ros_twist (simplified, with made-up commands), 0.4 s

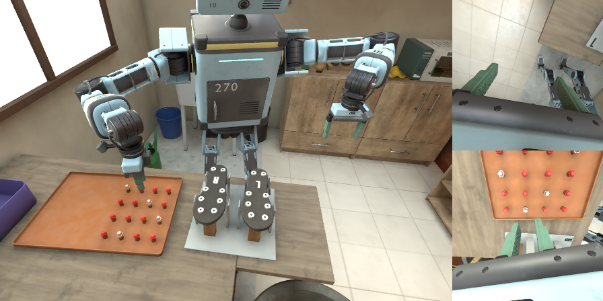R 466 -384 208, -1 -1 -100, -100 1 1, 26. L 377 331 248, 0 0 -100, -20 -98 0, 100. Base. Camera 1049 -223 768, -77 14 -62, 17 99 1

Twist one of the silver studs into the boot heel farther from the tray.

right_twist: {linear: {x: 0.000, y: 0.000, z: 0.000}, angular: {x: 0.00, y: 0.00, z: 0.00}}
right_gripper: {position: 0.026}
left_twist: {linear: {x: 0.000, y: 0.000, z: 0.000}, angular: {x: 0.00, y: 0.00, z: 0.00}}
left_gripper: {position: 0.100}
cmd_vel: {linear: {x: -0.001, y: 0.103}, angular: {z: 0.068}}
